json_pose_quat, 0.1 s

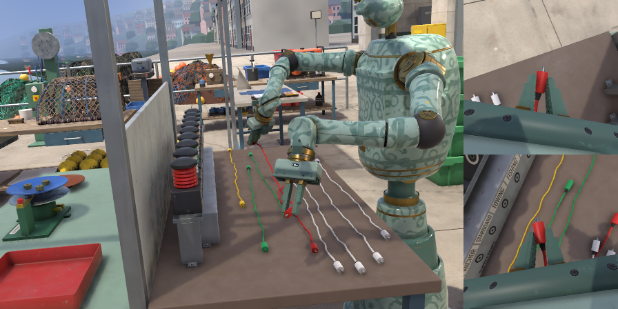R 531 -213 176, 33 -46 -83, -82 -57 0, 16. L 513 542 175, 32 48 -82, 84 -54 1, 16. Base. Camera 684 1569 593, -3 -97 -25, -100 5 -7
{"right": {"position": [0.531, -0.213, 0.176], "rotation": [0.135, 0.847, -0.443, 0.263], "gripper": 0.016}, "left": {"position": [0.513, 0.542, 0.175], "rotation": [0.139, -0.836, -0.460, -0.265], "gripper": 0.016}, "base": [0.000, 0.000, 0.000]}

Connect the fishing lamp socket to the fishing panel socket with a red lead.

{"right": {"gripper": 0.000}, "left": {"gripper": 0.000}, "base": [0.000, -0.002, 0.000]}
